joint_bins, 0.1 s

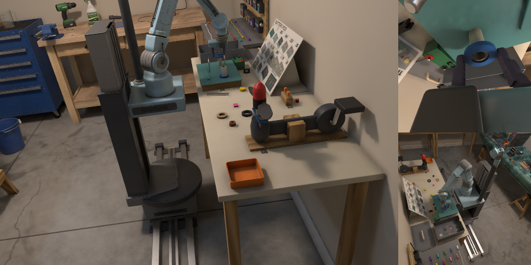R joints -41 24 -20 124 22 38 86, 433 198 933, 3 17 -99, -99 17 0, 50. Torso joints 499. Base. Camera 214 -1606 1539, 1 85 -52, 99 -8 -11

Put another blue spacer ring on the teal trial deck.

132 133 132 130 136 121 124 145 128 128 128 128
